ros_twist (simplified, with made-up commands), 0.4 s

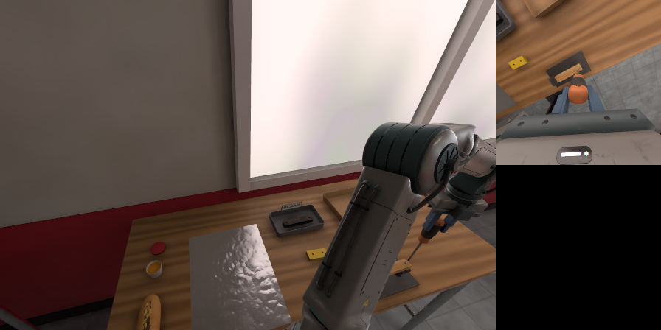R 232 -516 268, 0 1 -100, -41 -91 -1, 32. Base. Camera 8 124 769, 78 -24 -57, -29 -96 0

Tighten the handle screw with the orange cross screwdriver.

twist: {linear: {x: 0.000, y: 0.005, z: 0.003}, angular: {x: -0.01, y: -0.02, z: 1.93}}
gripper: {position: 0.000}
cmd_vel: {linear: {x: 0.000, y: 0.000}, angular: {z: 0.000}}
